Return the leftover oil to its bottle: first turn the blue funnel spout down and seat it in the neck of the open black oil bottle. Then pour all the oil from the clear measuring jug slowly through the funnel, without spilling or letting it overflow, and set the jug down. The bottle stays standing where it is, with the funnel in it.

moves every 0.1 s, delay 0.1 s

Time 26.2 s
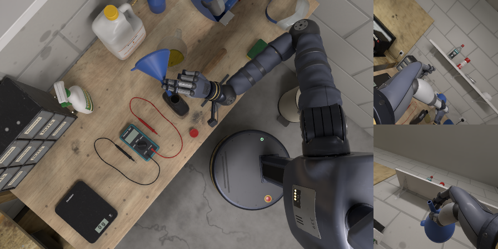C586 R486707295402495519501401483012t516531624i524559626m506558625r490541558l479541552e594714339 L523627188486508599599507514096t515512623i521394624m504394625r487393622l472396602e549679085

R506509497518494504500e494474510
R506509498518494504500e491475508
R505509498518495505500e491480506
R504510498517496506500e491486504
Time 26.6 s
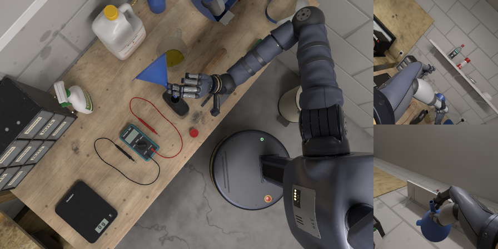C586 R489711294401486507509410458012t516532624i524559626m507559625r490542558l479541552e592703343 L523627188486508599599507514096t515512623i521394624m504394625r487393622l472396602e549679085

R504511498517496506500e492489503
R504511499518496506500e494491502
R503512499518496507500e495495501
R502511499517496508500
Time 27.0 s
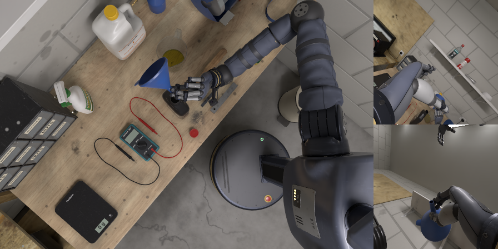C586 R491715292403477496520425437012t516532624i524559626m507559625r490542558l479541552e589698344 L523627188486508599599507514096t515512623i521394624m504394625r487393622l472396602e549679085

R501512499517497509500
R501513499517498509500
R501513500517498509500
R501513500517498510500
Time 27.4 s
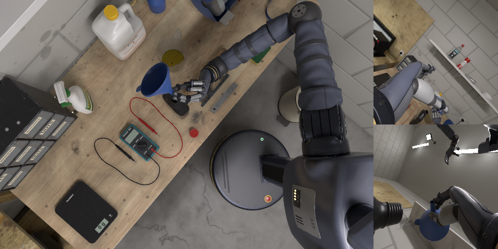C586 R492720291407467485531446422012t515532624i524559626m507559625r490542558l479541552e588700344 L523627188486508599599507514096t515512623i521394624m504394625r487393622l472396602e549679085

R500513500516498511500
R500513500515499511500
R499513500515500512500i499495498m499498499
R499513500515500512500
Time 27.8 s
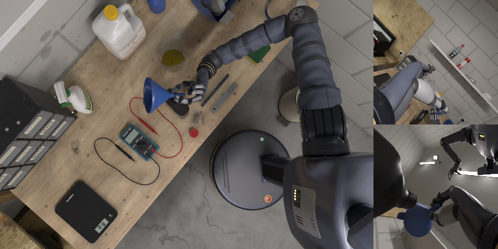C586 R493725291413458474540472413011t515533624i524559626m507558625r490542558l479541552e587704343 L523627188486508599599507514096t515512623i521394624m504394625r487393622l472396602e549679085

R499510501513500511500
R500507501509500508500
R500504500505501505500
hold
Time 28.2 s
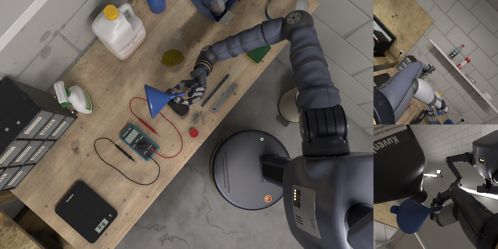C586 R492730291420451465542495409011t515532624i524559625m506558625r490542558l479541552e586709341 L523627188486508599599507514096t515512623i521394624m504394625r487393622l472396602e549679085

hold
hold
hold
R499493497499501497500
